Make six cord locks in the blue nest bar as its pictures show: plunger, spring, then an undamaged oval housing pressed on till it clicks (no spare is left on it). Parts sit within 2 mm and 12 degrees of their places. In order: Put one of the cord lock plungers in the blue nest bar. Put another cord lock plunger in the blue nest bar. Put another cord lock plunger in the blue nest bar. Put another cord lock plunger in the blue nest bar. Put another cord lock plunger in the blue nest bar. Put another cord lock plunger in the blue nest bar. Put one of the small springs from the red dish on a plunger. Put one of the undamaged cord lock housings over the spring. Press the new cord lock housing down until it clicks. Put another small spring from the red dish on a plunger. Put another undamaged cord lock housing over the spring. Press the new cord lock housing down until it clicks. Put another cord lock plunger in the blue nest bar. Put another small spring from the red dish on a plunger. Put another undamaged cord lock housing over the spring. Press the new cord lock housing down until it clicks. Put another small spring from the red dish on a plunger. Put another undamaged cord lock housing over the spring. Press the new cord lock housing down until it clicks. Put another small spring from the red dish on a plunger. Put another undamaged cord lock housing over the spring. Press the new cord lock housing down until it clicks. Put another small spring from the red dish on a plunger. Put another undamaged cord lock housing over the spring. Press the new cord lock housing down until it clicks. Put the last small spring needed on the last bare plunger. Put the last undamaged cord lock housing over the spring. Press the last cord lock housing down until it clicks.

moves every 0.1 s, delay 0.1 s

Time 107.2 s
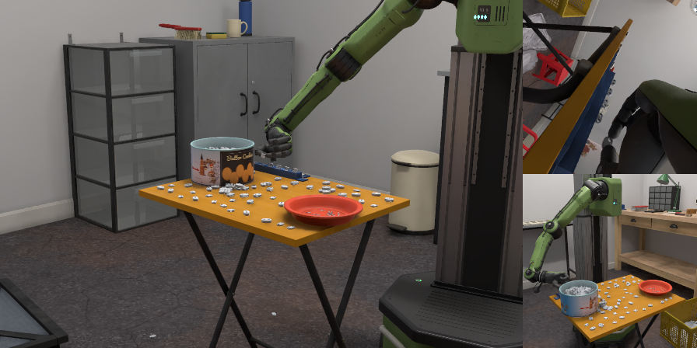C513 R502598705434509425575497434004t518533607i518559608m506545565r490543558e561537746

hold
hold
hold
hold
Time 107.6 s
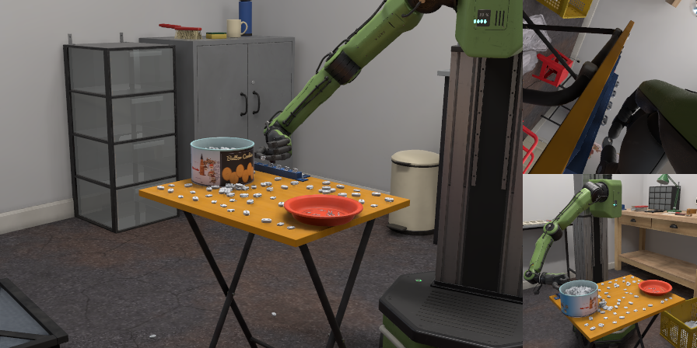C513 R502599705435509425575497434004t518533607i518559608m506545565r490543558e561539746

R500502500501501500500
R500503500
R500504500501501499500
R500504500501501499500
R500503500501501499500
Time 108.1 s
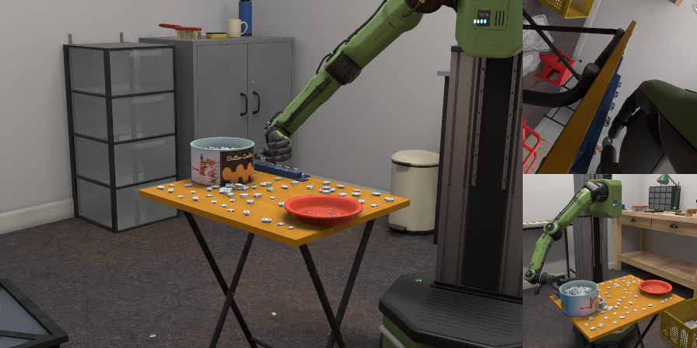C513 R502600705434511426574498433004t518533607i518559608m506545565r490543558e561540746

hold
Rt499503498i501495497r500500499
hold
hold
